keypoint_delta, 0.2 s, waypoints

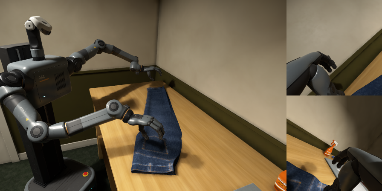R 63 516 680, 49 86 -15, 81 -52 -27, 63, tips 17 7 123, 27 86 125, 6 86 124, -16 87 121. L 134 525 1537, 64 77 2, -77 64 -2, 64, tips 17 -6 123, 27 -86 124, 6 -87 125, -16 -86 121. Camera 668, 1 42 91, 100 -2 0

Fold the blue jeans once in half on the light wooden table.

R453479506503498498496503500t499500500i500501500r500501500 L461478476503498498496503498t500499501i500499500m500500500r500500499
